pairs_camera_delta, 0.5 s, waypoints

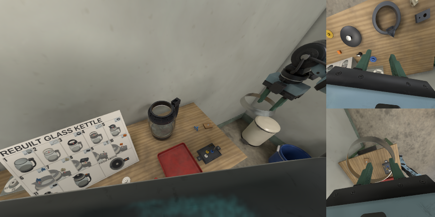R 450 -19 488, 1 69 72, 35 67 -65, 46. L -660 388 240, 0 70 71, -100 -5 6, 50. Base. Camera 637, 0 -70 -72

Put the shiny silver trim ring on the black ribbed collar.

R: position x=+0 y=-1 z=-1 rotation rx=+0.1 ry=+0.0 rz=+0.0 | L: position x=-11 y=+135 z=+0 rotation rx=+0.2 ry=-11.1 rz=-11.1 | base forward=+0 left=+0 turn_left=+0.0
